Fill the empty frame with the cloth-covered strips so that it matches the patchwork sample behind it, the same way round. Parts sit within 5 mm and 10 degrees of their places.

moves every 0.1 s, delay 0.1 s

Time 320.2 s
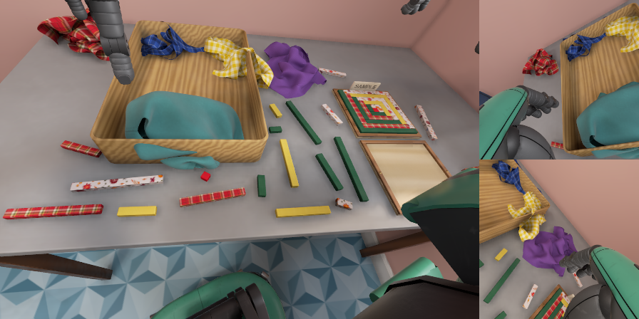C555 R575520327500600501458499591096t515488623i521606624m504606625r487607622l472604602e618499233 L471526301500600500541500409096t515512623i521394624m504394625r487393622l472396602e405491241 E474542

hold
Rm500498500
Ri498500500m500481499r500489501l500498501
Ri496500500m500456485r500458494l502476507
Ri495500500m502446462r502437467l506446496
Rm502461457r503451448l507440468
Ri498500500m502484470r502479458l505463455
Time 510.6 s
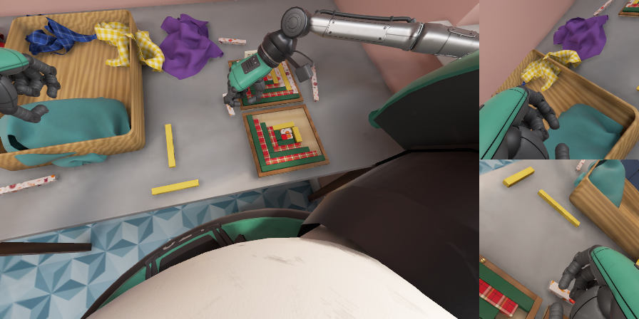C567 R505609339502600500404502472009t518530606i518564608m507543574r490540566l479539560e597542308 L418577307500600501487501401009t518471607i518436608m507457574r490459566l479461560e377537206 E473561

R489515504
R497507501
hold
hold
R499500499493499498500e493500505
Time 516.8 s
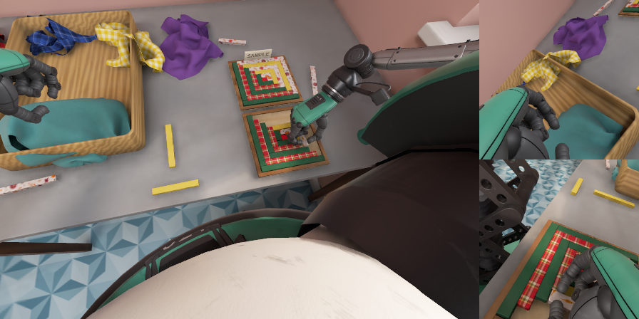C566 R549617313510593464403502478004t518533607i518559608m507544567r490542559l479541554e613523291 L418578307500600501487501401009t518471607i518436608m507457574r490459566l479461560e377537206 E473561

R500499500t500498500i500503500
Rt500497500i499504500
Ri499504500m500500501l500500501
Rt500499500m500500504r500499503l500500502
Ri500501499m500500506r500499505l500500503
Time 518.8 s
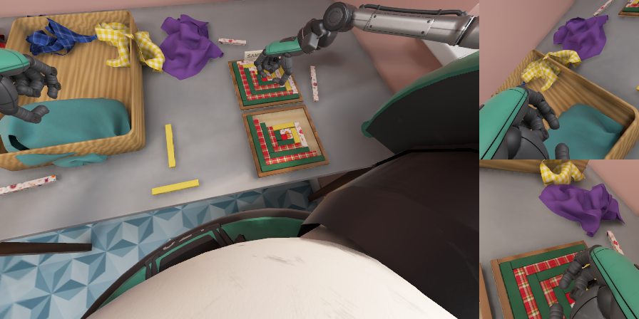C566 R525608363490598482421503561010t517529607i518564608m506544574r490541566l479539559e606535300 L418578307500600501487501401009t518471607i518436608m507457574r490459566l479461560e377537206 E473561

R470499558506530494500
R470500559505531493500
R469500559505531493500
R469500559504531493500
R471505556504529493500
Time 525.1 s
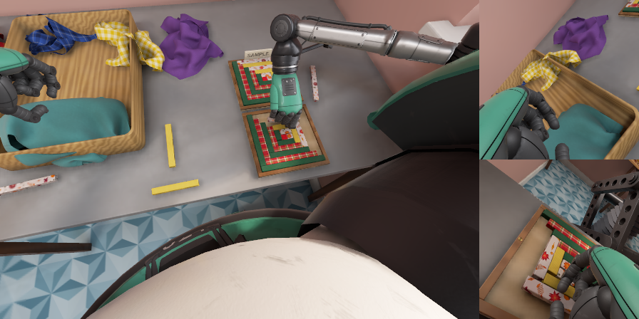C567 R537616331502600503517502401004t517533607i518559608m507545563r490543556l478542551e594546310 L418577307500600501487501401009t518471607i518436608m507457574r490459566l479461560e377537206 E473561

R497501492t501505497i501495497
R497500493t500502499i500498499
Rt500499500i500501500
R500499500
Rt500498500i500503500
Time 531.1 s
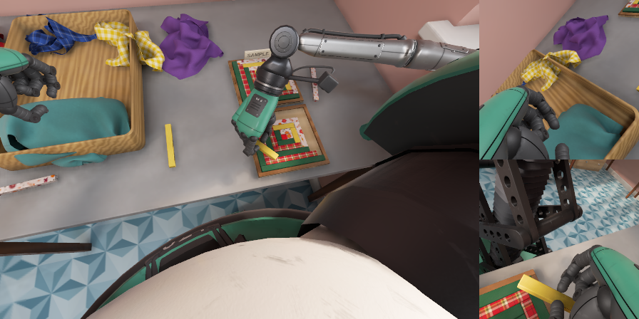C567 R520606306515598489433502426004t518533606i518559608m507545563r490542556l478542551e602542303 L418577307501600501487501401009t518471607i518436608m507457574r490459566l479461560e377537206 E473561

R559501527500531499500
R556506526500529499500
R550511523500525500500e509472478
R536516516500518500500
R521517509500511500500
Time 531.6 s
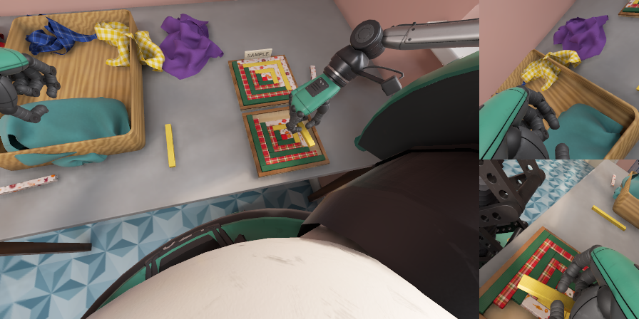C567 R548608319507598483405502469004t518533606i518559608m507545563r490542556l478542551e614516288 L418577307501600501487501401009t518471607i518436608m507457574r490459566l479461560e377537206 E473561

R509513503
hold
hold
hold
hold
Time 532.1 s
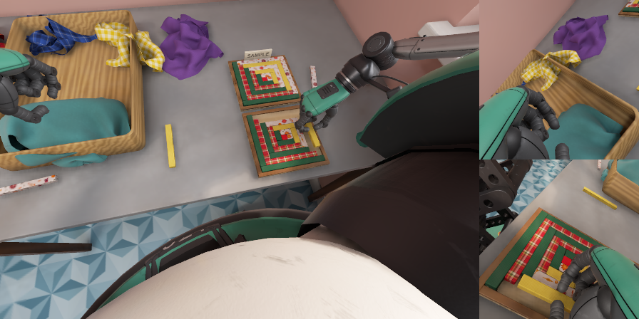C567 R553613322506598482402502478004t518533606i518559608m507545563r490542556l478542551e614516287 L418578307501600501487501401009t518471607i518436608m507457574r490459566l479461560e377537206 E473561

hold
hold
R499499500
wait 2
R500500500
R500501500500501500500
R501505501
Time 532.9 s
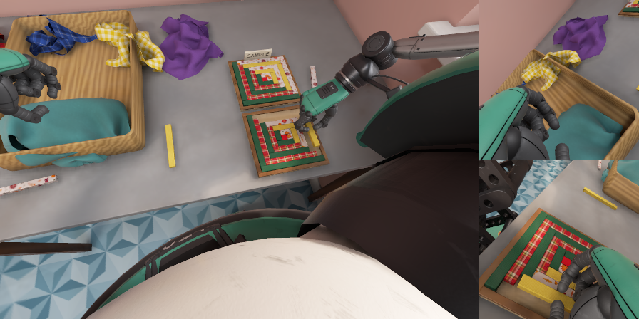C566 R553613322506598482402502478004t518533606i518559608m507545563r490542556l478542551e614516287 L418578307500600501487501401009t518471607i518436608m507457574r490459566l479461560e377537206 E473561

R501510501499502500500
R501510500
R500507499
R497503497
R494501494t501505498i501495498r500501500
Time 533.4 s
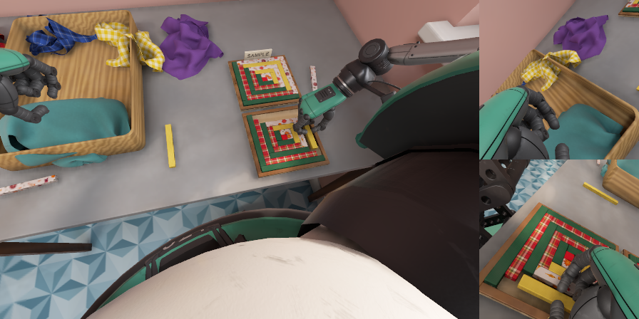C567 R553617322505598481402501480004t518533606i518559608m507545563r490542556l478542551e614518288 L418578307500600501487501401009t518471607i518436608m507457574r490459566l479461560e377537206 E473561

Rt500502499i500498499
R498499497t500499500i500501500r500499500
Rt500498500i500502500r500499500
Rt500497500i500503500
Rt500497500i499504500m500499502r500500502l500499501
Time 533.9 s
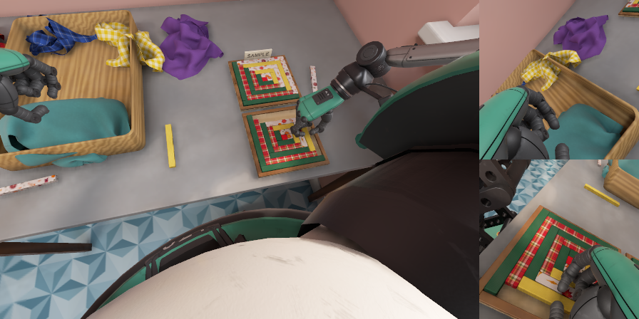C567 R552617320505598481402502480006t518531607i518560608m507545563r490542556l478542551e614518288 L418578307500600501487501401009t518471607i518436608m507457574r490459566l479461560e377537206 E473561

Rt500499500m500499506r500500504l500499504
Rm500498507r500499503l500499503
Rm500499507r500499506l501499505
R500499500m499500505
R500496500r500500504l500500503
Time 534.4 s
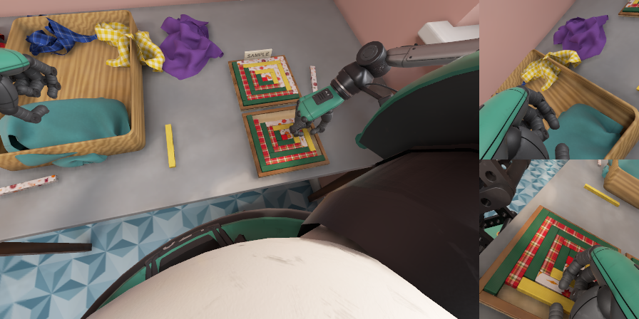C566 R552617320505598481402502480009t518530607i518564608m507543572r490540562l478540556e614518288 L418578307500600501487501401009t518471607i518436608m507457574r490459566l479461560e377537206 E473561

R498492500m500501502r500500502l500500502
R488484499501500500500r500500502
R475477497502500500500
R456480494503500500500l501500501
R441488492503500501500
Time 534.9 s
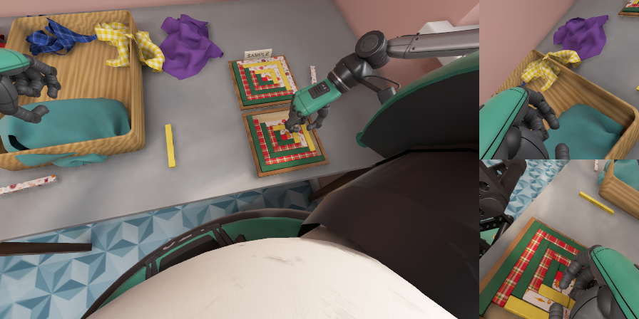C566 R545610320506598483402502480009t518530607i518564608m507544574r490540566l478540559e614516287 L418578307500600501487501401009t518471607i518436608m507457574r490459566l479461560e377537206 E473561

R432495491504499501500
R430498492504499501500
R430499491504500502500
R430499491505500502500
R430499491505500501500
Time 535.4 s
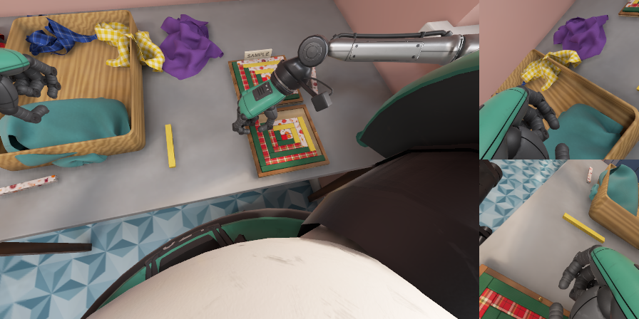C567 R511608315505599489402502479009t518530607i518564608m507544574r490540566l479540559e608534298 L418578307500600501487501401009t518471607i518436608m507457574r490459566l479461560e377537206 E473561

R430499491505500501500
R431499491505500501500e447541527
R432500491505500501500e443534524
R435505491504499501500
R442511491504499501500
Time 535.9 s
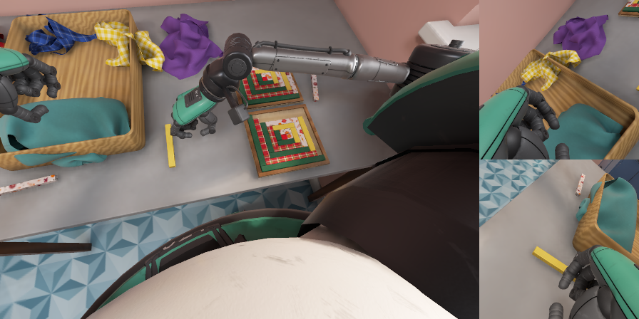C567 R475608312504600497402503479009t518530607i518564608m507544574r490540566l479540559e583557312 L418577307500600501487501401009t518471607i518436608m507457574r490459566l479461560e377537206 E473561

R459518493
R476520496502500501500
R491515498
hold
hold
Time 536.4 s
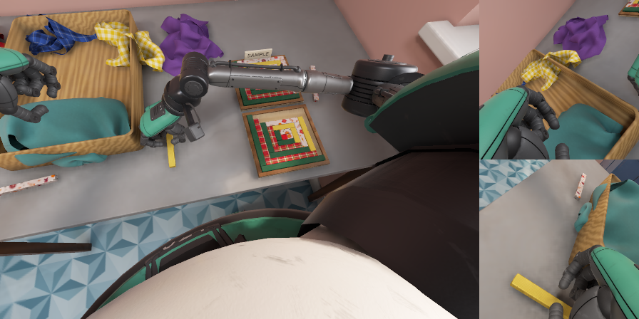C567 R460615310503600500402503479009t518530607i518564608m507544574r490540566l479540559e565566314 L418577307500600501487501401009t518471607i518436608m507457574r490459566l479461560e377537206 E473561

hold
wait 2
R501500501
hold
hold
R500500500
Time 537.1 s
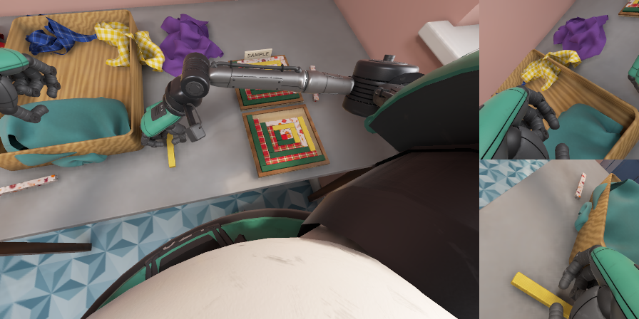C567 R460615310503600501402503479009t518530607i518564608m507544574r490540566l479540559e566566314 L418578307500600501487501401009t518471607i518436608m507457574r490459566l479461560e377537206 E473561

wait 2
R500505499
R499510499501500501500
R499511499
R500508499t500503500i500497500
R500504500t500505500i501495500
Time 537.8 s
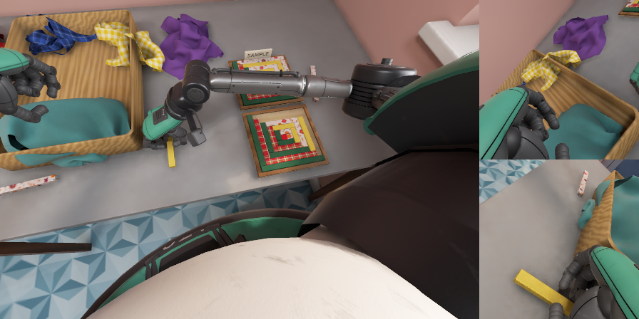C567 R460619310502600501402502479009t518530607i518564608m507544574r490540566l479540559e566567313 L418578307500600501487501401009t518471607i518436608m507457574r490459566l479461560e377537206 E473561

R500502500i501495500
Ri501495500
Rt500498499i500499499
Rt500501498i500497498m500500499r500500499l500500499
Rt501504497i501495497m500500497r500500497l500500497
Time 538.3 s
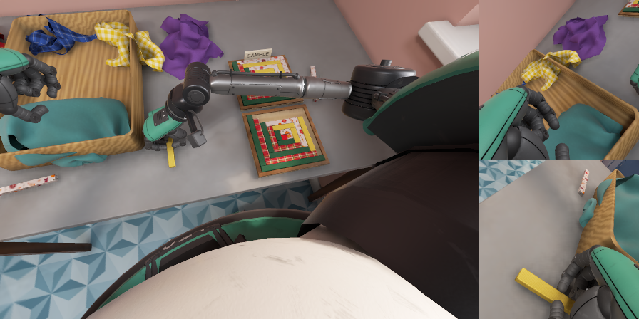C567 R460620310502600501402502479004t518532606i518559608m507544574r490540566l479540559e566568313 L418577307500600501487501401009t518471607i518436608m507457574r490459566l479461560e377537206 E473561

Rt500503498i500497498
Rt500503498m500500497r500500497l500500498
Rt500504498i500496498m500500497r500500497l501500498
R500496500t500506498i501493498m500500497l501501498
R501491500i501493497m500500497r500500497l501501498
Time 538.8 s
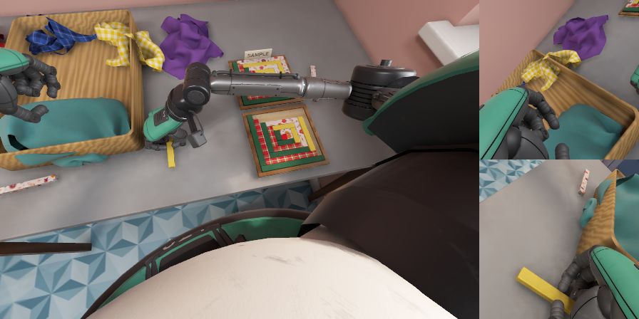C567 R460620310502600501402502479004t518533606i518560608m507544569r490540561l479540555e566568313 L418577307500600501487501401009t518471607i518436608m507457574r490459566l479461560e377537206 E473561

R506480502500497500500m500500497l500500498
R514471505500492500500m500500497r500501497l500500498
R531470512500482499500
R546476517500473499500m500500497r500501498l500501498
R557486520499467500500
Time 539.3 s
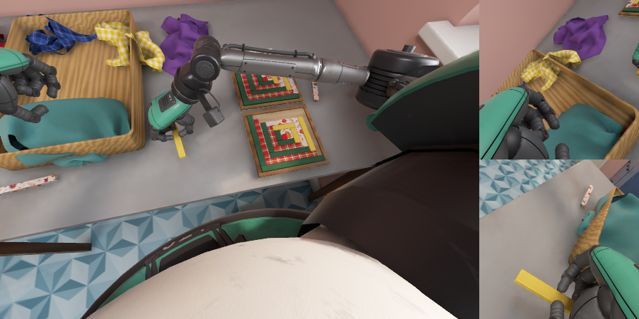C567 R466609312502600502406503467004t517533607i518559608m507544565r490541558l479540553e570562315 L418578307501600501487501401009t518471607i518436608m507457574r490459566l479461560e378537206 E473561

R561495521499465500500
R562500521499464499500t501507496m500501499r500501499l500501499
R561500521499464499500
R561500521499464499500
R562500522499464499500
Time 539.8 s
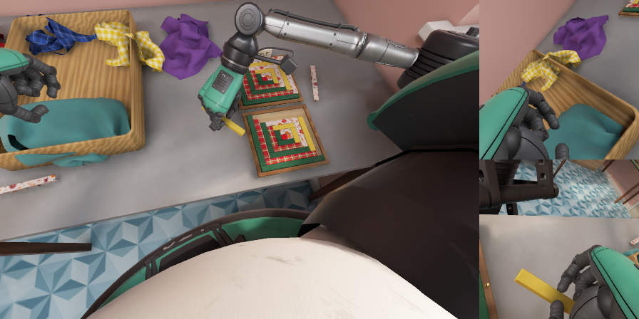C567 R499606323500600503446502416004t518533607i518559608m507545562r490542556l478542551e584553314 L418578307501600501487501401009t518471607i518436608m507457574r490459566l479461560e377537206 E473561

R562500522499464499500
R561501521500464499500
R558506519500466499500e510488497
R552512517500469498500
R538517513500478498500
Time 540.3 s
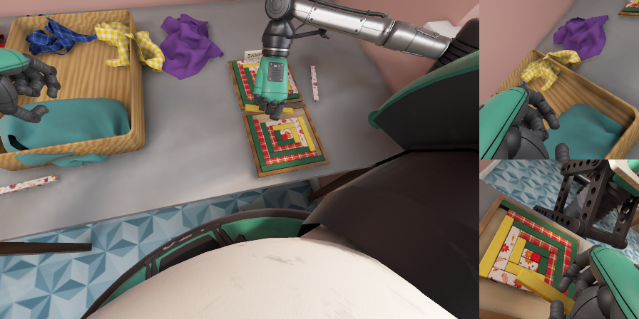C567 R529607333498600502504503400004t518533607i518559608m507545562r490542556l478542551e591547311 L418578307500600501487501401009t518471607i518436608m507457574r490459566l479461560e377537206 E473561

R523519507500486499500
R511513503
R504505501500498499500
hold
hold
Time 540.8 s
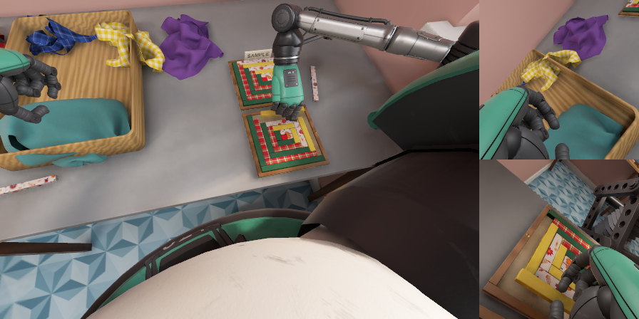C566 R537613336499600502521502402004t518533607i518559608m507545562r490542556l478542551e593547310 L418578307501600501487501401009t518471607i518436608m507457574r490459566l479461560e377537206 E473561

R499505500500499499500
R499509500
R500510499
R500507499501500499500
R498504495
